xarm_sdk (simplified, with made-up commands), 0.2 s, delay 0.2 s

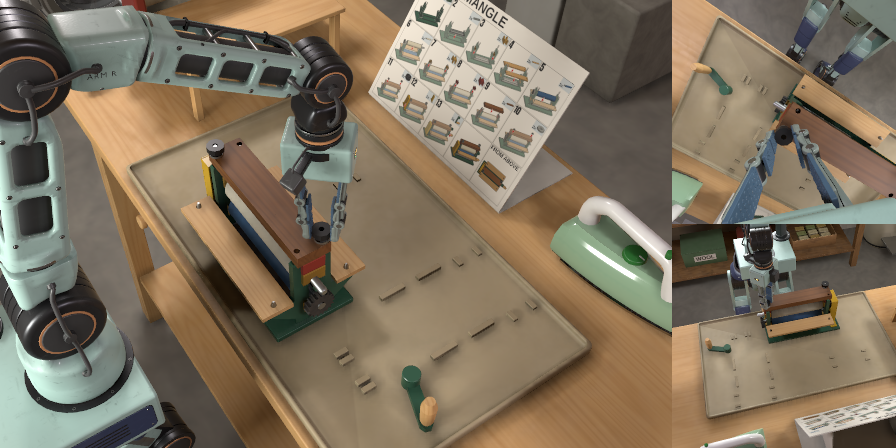R 413 -38 226, 1 0 -100, -73 68 0, 28. Base. Camera -9 -695 1112, 37 55 -75, 83 -56 0
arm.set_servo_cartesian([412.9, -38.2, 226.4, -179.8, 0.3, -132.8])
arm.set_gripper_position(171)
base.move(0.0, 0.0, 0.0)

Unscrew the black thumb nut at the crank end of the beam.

arm.set_servo_cartesian([412.7, -38.1, 226.4, -179.8, 0.2, -84.1])
arm.set_gripper_position(134)
base.move(-0.1, 0.1, 0.0)
